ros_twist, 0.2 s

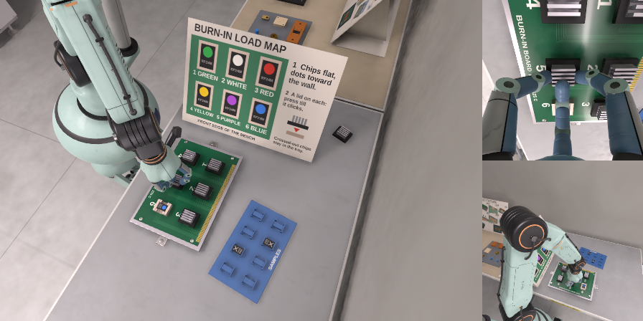R 243 -192 47, 3 1 -100, 82 -57 2, 23, tips 0 -24 147, 22 14 148, 8 -4 131. Camera 548 -448 790, -18 44 -88, 95 31 -4

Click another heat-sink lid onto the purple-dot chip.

twist: {linear: {x: 0.001, y: 0.000, z: 0.007}, angular: {x: 0.00, y: 0.00, z: 0.00}}
gripper: {position: 0.021}
thumb: {thumb_x: 0.000, thumb_y: 0.000, thumb_z: 0.000}
index: {index_x: 0.006, index_y: 0.003, index_z: 0.007}
middle: {middle_x: 0.000, middle_y: 0.000, middle_z: 0.000}
